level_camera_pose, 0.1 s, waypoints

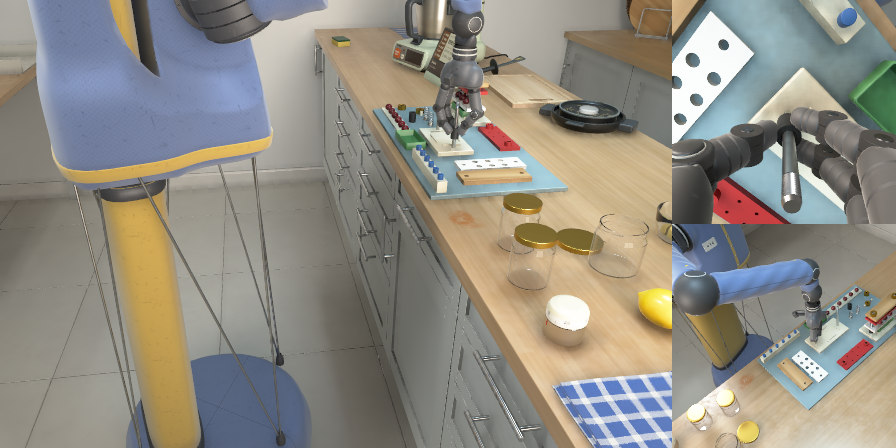R 319 510 1451, 0 100 0, -76 0 65, 8, tips 0 -15 176, 15 15 177, -15 15 178. Base. Camera 1518, 0 48 87, 100 0 0
R580627613500600500424500565008t500500500i500500500m500500500 B500500500

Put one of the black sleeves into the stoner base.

R580634613501600500424501565000t500510496i500493498m500492497
